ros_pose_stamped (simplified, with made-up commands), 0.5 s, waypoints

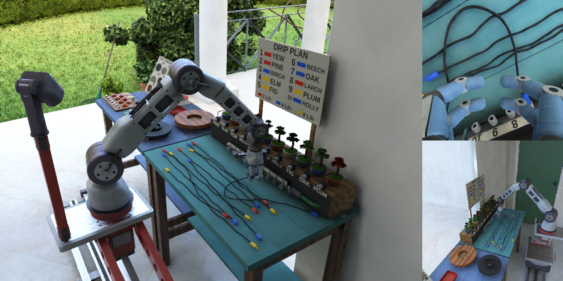R 143 -595 62, 5 -4 -100, 88 -48 6, 21, tips 18 -19 130, 18 18 130, -18 19 130, -18 -19 131. Base. Camera -831 299 915, 73 -50 -46, -56 -83 0
pose: {position: {x: 0.1432, y: -0.5946, z: 0.0615}, orientation: {x: 0.859, y: 0.511, z: 0.010, w: 0.029}}
gripper: {position: 0.0212}
thumb: {thumb_x: 0.0184, thumb_y: -0.0188, thumb_z: 0.1304}
index: {index_x: 0.0184, index_y: 0.0185, index_z: 0.1304}
middle: {middle_x: -0.0184, middle_y: 0.0186, middle_z: 0.1304}
ring: {ring_x: -0.0184, ring_y: -0.0190, ring_z: 0.1308}
base: {forward: 0.0000, left: 0.0000, turn_left: 0.000}

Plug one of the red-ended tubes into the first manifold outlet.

pose: {position: {x: 0.0865, y: -0.5427, z: 0.0504}, orientation: {x: 0.964, y: 0.256, z: 0.015, w: 0.066}}
gripper: {position: 0.0216}
thumb: {thumb_x: 0.0184, thumb_y: -0.0187, thumb_z: 0.1304}
index: {index_x: 0.0184, index_y: 0.0182, index_z: 0.1303}
middle: {middle_x: -0.0184, middle_y: 0.0185, middle_z: 0.1304}
ring: {ring_x: -0.0184, ring_y: -0.0189, ring_z: 0.1308}
base: {forward: 0.0002, left: 0.0001, turn_left: 0.000}
